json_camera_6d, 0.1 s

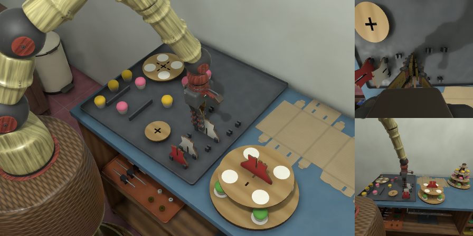R 79 17 1397, 7 67 74, 65 -60 47, 4. Base. Camera 1899, -7 -67 -74
{"arm": {"position": [0.079, 0.017, 1.397], "rotation": [-0.758, -0.446, 0.476, 0.648, -0.597, 0.472], "gripper": 0.004}, "base": [0.000, 0.000, 0.000]}

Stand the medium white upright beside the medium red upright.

{"arm": {"position": [0.079, 0.014, 1.394], "rotation": [-0.758, -0.445, 0.477, 0.648, -0.598, 0.472], "gripper": 0.000}, "base": [0.000, 0.000, 0.000]}
